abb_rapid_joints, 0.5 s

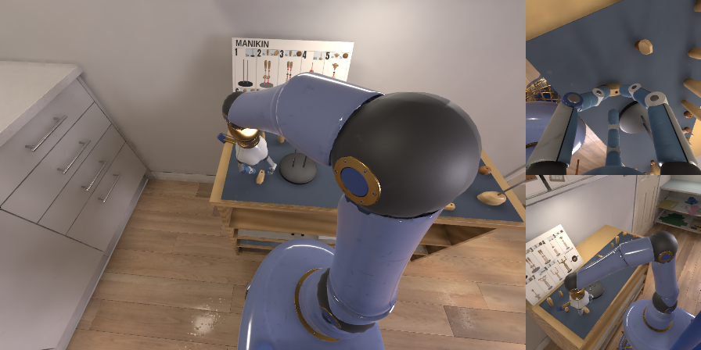R joints -45 10 -8 114 -11 53 93, 400 212 61, 16 -9 -98, 64 -75 17, 30, tips 0 -14 147, 17 9 148, -31 18 147. Torso joints 369. Base. Camera 12 157 582, 57 5 -82, 9 -100 0
MoveAbsJ [-45.4,9.5,-8.1,113.9,-10.5,53.2,92.8], vmax, fine, tool0;
g_MoveTo 29.6;
Set_thumb [0.0,-14.1,147.4];
Set_index [16.5,9.4,148.4];
Set_middle [-30.6,17.7,146.7];
Set_torso [369.1];
Set_base [0.0,0.0,0.0];

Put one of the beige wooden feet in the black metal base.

MoveAbsJ [-45.5,10.4,-8.0,114.5,-11.1,52.0,92.9], vmax, fine, tool0;
g_MoveTo 23.2;
Set_thumb [0.0,-12.3,147.1];
Set_index [10.4,5.8,147.3];
Set_middle [-30.7,17.7,146.7];
Set_base [0.0,-0.1,0.0];
